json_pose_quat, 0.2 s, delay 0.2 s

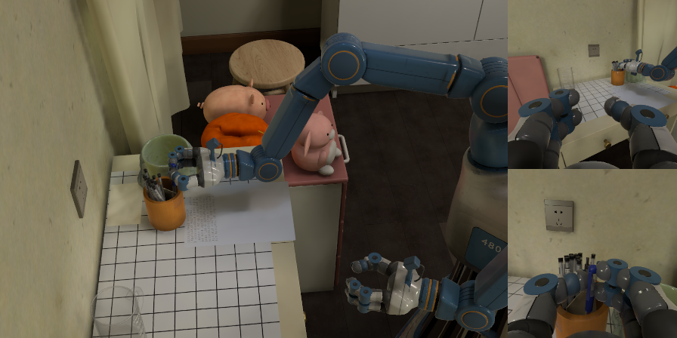R 540 -679 145, 77 -63 9, -63 -78 0, 4, tips 0 -15 107, 15 13 108, -15 12 108. L 534 -166 169, 40 -92 0, -92 -40 0, 28, tips 0 26 115, 15 -25 117, -15 -25 117. Camera 1230 221 1248, -52 -48 -70, -66 75 -3
{"right": {"position": [0.540, -0.679, 0.145], "rotation": [0.249, 0.635, -0.224, 0.696], "gripper": 0.004, "thumb": [0.000, -0.015, 0.107], "index": [0.015, 0.013, 0.108], "middle": [-0.015, 0.012, 0.108]}, "left": {"position": [0.534, -0.166, 0.169], "rotation": [0.388, 0.590, -0.388, 0.592], "gripper": 0.028, "thumb": [0.000, 0.026, 0.115], "index": [0.015, -0.025, 0.117], "middle": [-0.015, -0.025, 0.117]}}

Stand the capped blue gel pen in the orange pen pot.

{"right": {"position": [0.540, -0.677, 0.139], "gripper": 0.000, "thumb": [0.000, -0.003, 0.098], "index": [0.014, 0.005, 0.103], "middle": [-0.014, 0.006, 0.104]}, "left": {"rotation": [0.387, 0.589, -0.389, 0.593], "gripper": 0.029, "thumb": [0.000, 0.026, 0.116], "index": [0.015, -0.025, 0.118]}}
